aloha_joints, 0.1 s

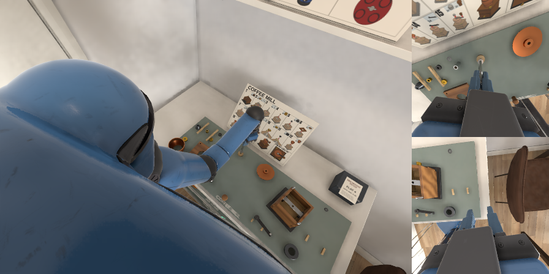R joints 40 -5 124 11 -108 -41, 366 -404 224, 25 2 -97, 9 -100 0, 32. L joints 0 22 77 0 -98 -31, 570 217 147, 0 0 -100, -51 -86 0, 8. Torso joints 779. Base. Camera 82 47 932, 40 37 -84, 67 -74 0
[0.001, 0.382, 1.335, -0.002, -1.714, -0.534, 0.08, 0.697, -0.092, 2.168, 0.188, -1.886, -0.708, 0.34, 0.779, 0.000, 0.000, 0.000]

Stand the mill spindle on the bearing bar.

[0.001, 0.384, 1.344, -0.002, -1.726, -0.534, 0.00, 0.697, -0.092, 2.168, 0.188, -1.885, -0.708, 0.34, 0.779, 0.000, 0.000, 0.000]
